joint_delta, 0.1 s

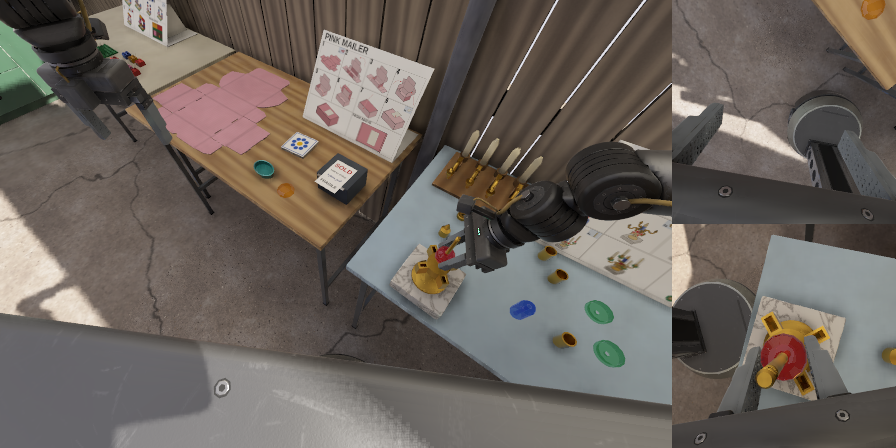R joints 93 50 -113 129 -47 -6 -102, 407 -194 159, 4 43 -90, 100 -8 0, 39. L joints -36 134 36 108 -70 29 140, 474 421 365, 0 0 -100, 0 -100 0, 110. Torso joints 763. Base. Camera 119 9 685, 54 7 -84, 12 -99 0

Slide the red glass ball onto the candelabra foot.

R471496492483518481475490 L500499500500500499500500 B500500500
